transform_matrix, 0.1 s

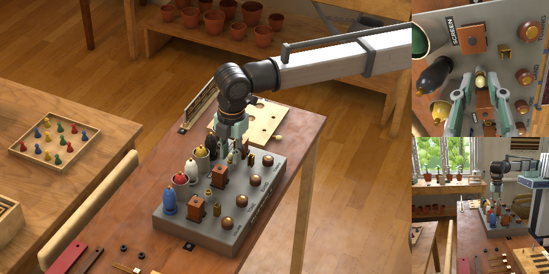R 652 662 98, 1 -1 -100, -99 10 -1, 24. Base. Camera 142 1767 1204, 35 -67 -65, -89 -46 -1
matrix: -0.103 -0.995 0.006 0.652 -0.995 0.103 -0.007 0.662 0.007 -0.006 -1.000 0.098; gripper: 0.024
base: 0.000 0.000 0.000

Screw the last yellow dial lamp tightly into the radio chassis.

matrix: -0.102 -0.995 0.007 0.652 -0.995 0.102 -0.008 0.661 0.007 -0.008 -1.000 0.108
